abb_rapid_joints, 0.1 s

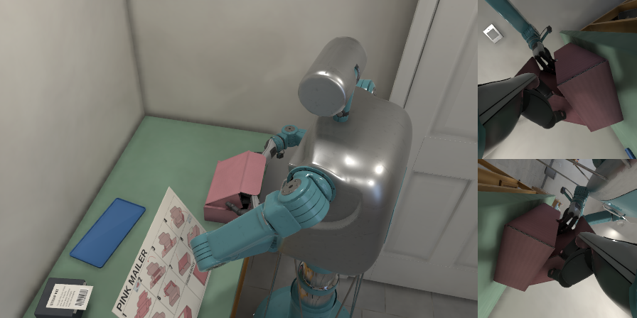R joints -10 21 4 94 112 -67 -173, 392 -188 923, 86 47 -19, -44 88 19, 0, tips 14 34 123, 21 44 124, 5 49 120. L joints 51 21 -129 107 -64 -83 41, 343 9 924, 99 3 -16, -6 98 -19, 0, tips 12 -33 123, 21 -44 123, 4 -51 120. Torso joints 404. Base. Camera -115 931 2085, 31 -66 -68, -90 -43 1
T_ROB_R: MoveAbsJ [-10.0,20.8,4.1,93.9,112.4,-67.3,-172.7], vmax, fine, tool0;
T_ROB_R: g_MoveTo 0.0;
T_ROB_R: Set_thumb [14.4,34.1,122.6];
T_ROB_R: Set_index [20.7,44.4,123.6];
T_ROB_R: Set_middle [4.6,49.3,120.5];
T_ROB_L: MoveAbsJ [51.5,20.8,-129.2,107.1,-63.9,-83.4,40.6], vmax, fine, tool0;
T_ROB_L: g_MoveTo 0.0;
T_ROB_L: Set_thumb [12.1,-33.4,122.8];
T_ROB_L: Set_index [20.8,-43.5,123.2];
T_ROB_L: Set_middle [4.2,-50.5,119.7];
Set_torso [403.8];
Set_base [0.0,0.0,0.0];

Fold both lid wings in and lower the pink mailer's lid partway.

T_ROB_R: MoveAbsJ [-8.3,11.0,13.0,91.3,102.8,-77.9,-172.5], vmax, fine, tool0;
T_ROB_R: Set_thumb [19.9,69.4,104.7];
T_ROB_R: Set_index [16.7,17.1,105.4];
T_ROB_R: Set_middle [4.3,45.7,118.5];
T_ROB_L: MoveAbsJ [49.5,20.3,-128.8,103.8,-65.7,-82.5,40.7], vmax, fine, tool0;
T_ROB_L: Set_thumb [20.5,-68.0,105.9];
T_ROB_L: Set_index [16.5,-19.4,107.1];
T_ROB_L: Set_middle [4.2,-50.6,119.3];
